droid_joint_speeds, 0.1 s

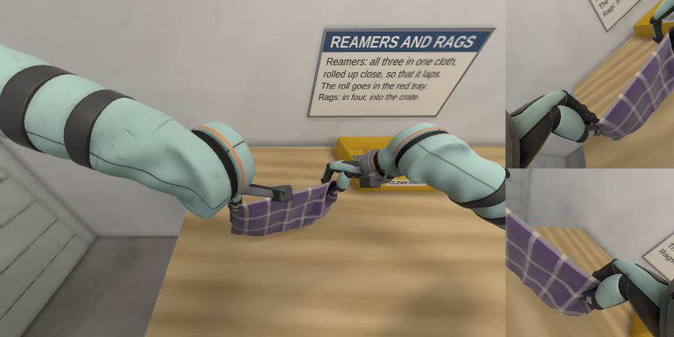R joints 56 69 -26 124 101 -91 73, 477 -181 160, -8 20 -98, 95 33 -1, 0, tips 11 38 102, 19 44 105, 3 44 105. L joints 134 51 -95 130 108 -92 145, 408 32 203, 1 -6 -100, -99 -13 -1, 0, tips 11 -32 104, 19 -41 105, 3 -44 103. Torso joints 208. Base. Head 0 30. Camera 173 -1 490, 77 0 -64, 0 -100 0

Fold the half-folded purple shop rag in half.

[0.02, 0.04, -0.04, 0.16, -0.12, -0.05, 0.18, 1.00, 0.000, 0.000, 0.000, 0.000, 0.000, 0.000, 0.000, 0.000, 0.000, 0.06, -0.12, -0.13, 0.07, 0.02, -0.05, 0.38, 1.00, 0.000, 0.000, 0.000, 0.000, 0.000, 0.000, 0.000, 0.000, 0.000, 0.000, 0.000, 0.000, 0.00, 0.00, 0.00]
